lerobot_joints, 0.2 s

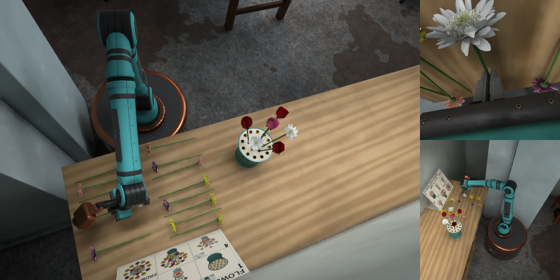R joints 23 3 112 -30 62 90, 589 -334 840, -8 -44 -89, 98 -17 -1, 4. Base. Camera 832 -184 1968, -26 28 -92, 51 85 11
{"j1.pos": 23.3, "j2.pos": 2.9, "j3.pos": 111.9, "j4.pos": -29.6, "j5.pos": 62.3, "j6.pos": 90.0, "grip.pos": 4, "forward.pos": 0.0, "left.pos": 0.0, "turn_left.pos": 0.0}

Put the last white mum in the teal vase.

{"j1.pos": 17.3, "j2.pos": 0.7, "j3.pos": 111.2, "j4.pos": -37.9, "j5.pos": 70.8, "j6.pos": 84.1, "grip.pos": 6, "forward.pos": 0.0, "left.pos": -0.1, "turn_left.pos": 0.0}
